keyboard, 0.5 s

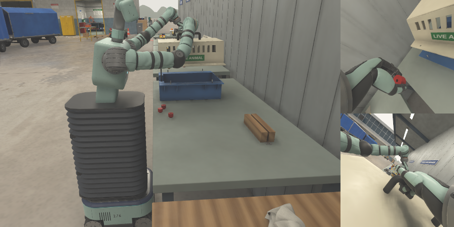R 72 144 1653, -19 85 49, 3 -49 87, 0, tips 54 81 67, 19 32 51, 4 36 45. L 104 147 1977, 0 100 0, -99 0 12, 21, tips 13 -21 104, 18 -54 105, 4 -55 105. Base. Camera 507, -1 37 93, 100 2 0

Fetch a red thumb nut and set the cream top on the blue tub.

R> a2 f22 w4 L> x15
